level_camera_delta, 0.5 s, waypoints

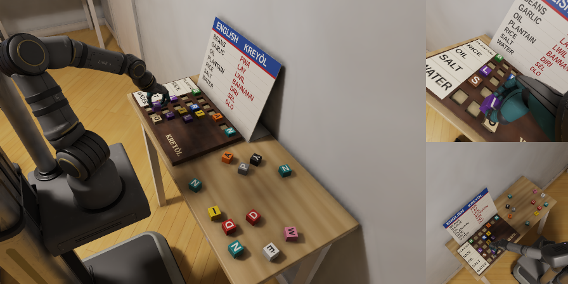R -210 675 902, -26 96 7, 86 20 47, 26, tips 12 20 104, 17 58 105, 3 59 105. Base. Camera 755, 0 69 72, 100 0 0

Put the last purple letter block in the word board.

R481522514501500502485t501511497i499492498m500496499 B500500500
